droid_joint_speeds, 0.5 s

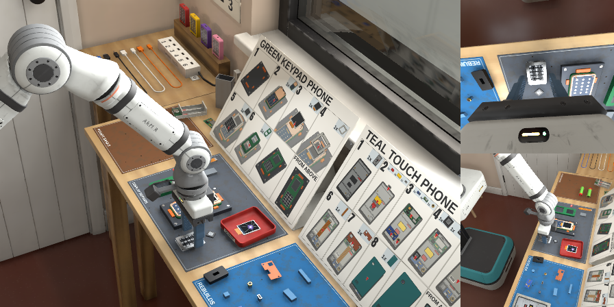R joints 9 44 96 0 40 -8, 621 -92 24, -1 0 -100, 2 100 0, 50. Torso joints 483. Camera 126 -1155 1133, 39 70 -60, 88 -48 1

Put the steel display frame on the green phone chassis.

[0.00, 0.02, 0.00, 0.00, -0.02, 0.00, 0.67, 0.000]
